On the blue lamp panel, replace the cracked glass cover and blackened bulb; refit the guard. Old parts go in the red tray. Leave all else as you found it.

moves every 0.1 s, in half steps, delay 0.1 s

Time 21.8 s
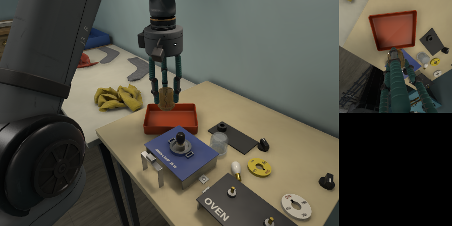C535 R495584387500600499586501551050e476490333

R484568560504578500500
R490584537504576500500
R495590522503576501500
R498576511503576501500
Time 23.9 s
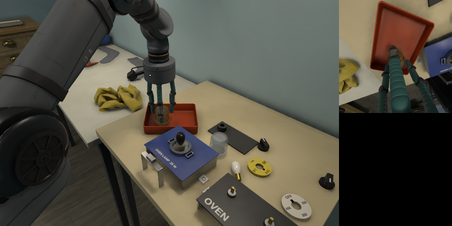C535 R491609400500600500583500445063e473508351

R501436497501586502475
R505428485500600500500
R508428471498604501500
R518442446499608503500
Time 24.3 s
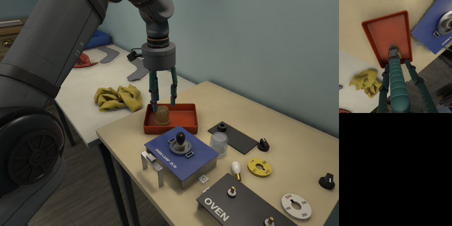C535 R492596399500600501538500408059e471501347

R524462423501608502500
R530482402498608501500
R532494394498606501500e491460442
R534502390498608501500
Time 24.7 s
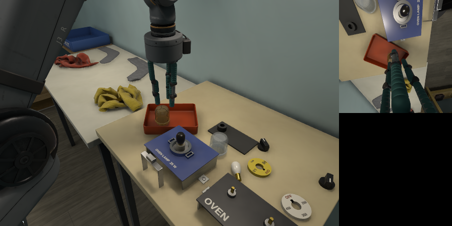C535 R497587383500600501460501409038e470490335

R531504392498608501500
R530516405498608501500
R525530425498608501500
R517542452498604501500
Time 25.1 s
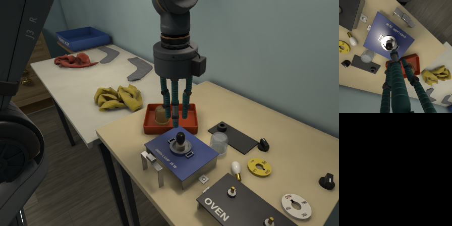C535 R504588361500600501406500466038e469484323

R508548479498594501500
R503540493498572501500
R500526500497546499484
R500512500499524498500
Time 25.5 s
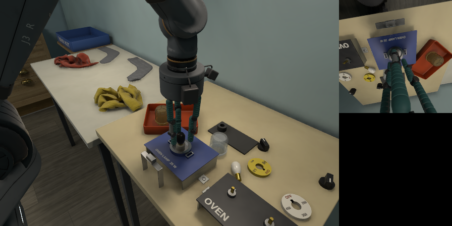C535 R506597355499600501406499533038e472487323

hold
hold
hold
hold
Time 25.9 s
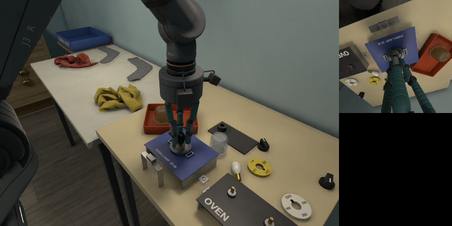C535 R506599355500600500410500543025e472487324

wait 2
R501498497500472500494
R501498497500440500500
R499498498499414498500
R499498498499396498500
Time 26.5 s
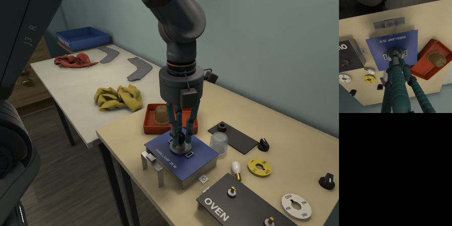C535 R506599355500600501403500524024e472487324

R501498497497388499504
R502498499497386499500
R501498497500386500500
R501498497500388500500
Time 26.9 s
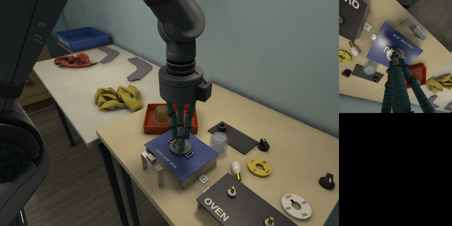C535 R506599355500600500415500447024e474486324

R501498497499388498504
R501498497499388498500
R502498499499386498500
R503498498499386498500
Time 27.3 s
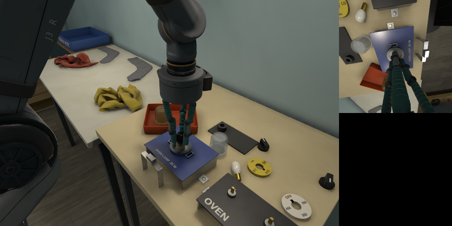C535 R506599355500600501482501402023e476485323

R503498498498388497500
R502498499498386497500
R502498499501386497500
R502498499501388497500
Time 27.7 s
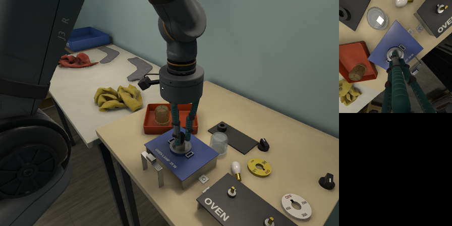C535 R506599355499600500562500422023e478484322

R502498499500388496500
R502498499501388497500
R502498499499388498500
R502498499499388498500
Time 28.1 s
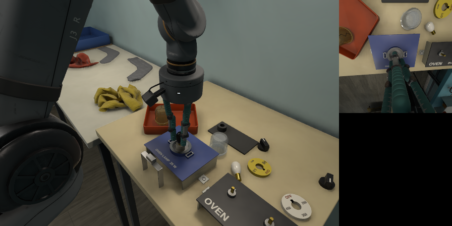C535 R506599355500600500600500494023e481483320

R502498499501388497500e502498496
R502498499501388497500
R502498499500388496500
R502498499501388497500
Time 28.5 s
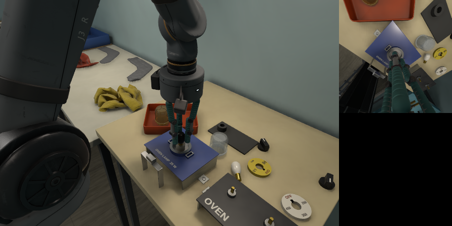C535 R506598355499600500571500571023e482483319

R502498499501388497500
R502498499501392497500
R502498499501406497500
R502498499501428497500
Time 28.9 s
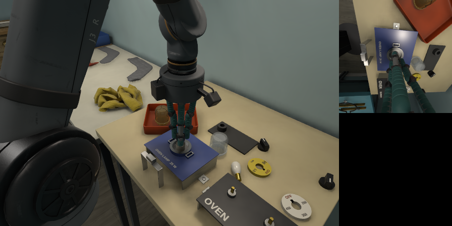C535 R506598355499600500495500600023e484484318

R502498499501458497500
hold
hold
R502498499501530497510
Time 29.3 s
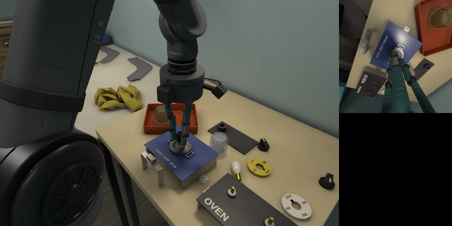C535 R506598355499600500462500592023e485484317

R502498499502564499509
R502498499502592499500
R500500500500608500500
R498500501500616500500
